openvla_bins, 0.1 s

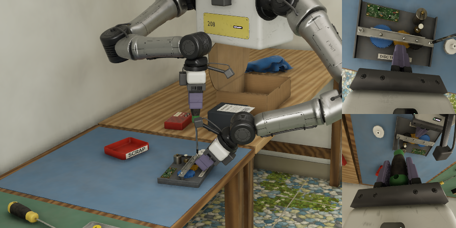R 73 -34 1705, 1 95 31, 3 31 -95, 33. L 93 146 1684, -63 62 47, 35 -31 88, 0. Base. Camera 707, -5 -95 -31

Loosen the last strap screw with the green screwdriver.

128 129 129 127 109 122 0 128 128 128 128 128 128 1 128 128 128
